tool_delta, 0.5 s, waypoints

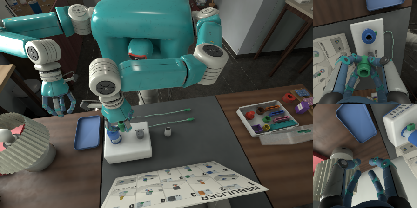R -347 479 329, -2 91 -42, 36 -39 -85, 29, tips 0 -21 123, 22 0 123, 0 21 123, -22 0 123. L -114 464 266, 2 100 -1, -70 2 71, 22, tips 0 16 122, 18 0 122, 0 -20 123, -18 0 122. Base. Camera 696, 0 80 61, 100 0 0

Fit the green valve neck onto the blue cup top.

R500500500500500500501t500500500i500500500m500500500r500500500 L529543486500500500485t500471479i461498468m500542464r538498469 B500500500
